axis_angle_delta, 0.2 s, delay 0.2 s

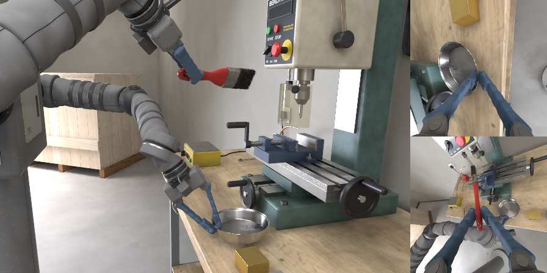R 485 -273 417, 62 53 -58, 30 -84 -44, 13. L 552 -241 29, 53 -14 -84, -81 22 -54, 2. Camera 320 -916 418, 28 94 -21, 96 -29 1

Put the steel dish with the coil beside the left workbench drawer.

right position: 0.0 0.0 0.0; rotation: 0.32 -0.94 0.06 0.1; gripper: 0.1
left position: -0.6 0.5 5.1; rotation: 0.97 -0.26 0.02 3.9; gripper: 0.0
